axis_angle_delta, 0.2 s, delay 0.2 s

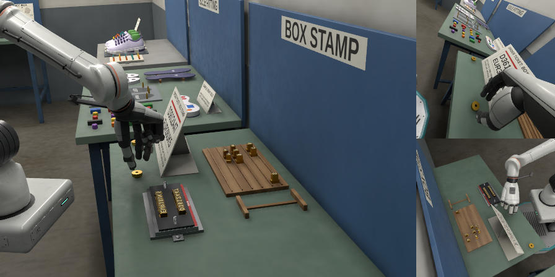R 416 126 62, 1 3 -100, 18 98 3, 40, tips 22 36 176, 33 97 178, 9 97 178, -14 57 94, -30 55 85. Base. Camera 810 -1025 563, -15 92 -35, 99 15 -4

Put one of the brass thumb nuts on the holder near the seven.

position: -0.3 0.3 -0.9; rotation: 0.21 0.51 -0.84 0.1; gripper: 3.5; thumb: 0.0 0.5 -0.1; index: 0.0 -0.2 -0.1; middle: 0.0 -0.2 -0.1; ring: 0.0 0.0 -0.2; little: 0.1 0.0 -0.2
base: 0.0 0.0 0.0
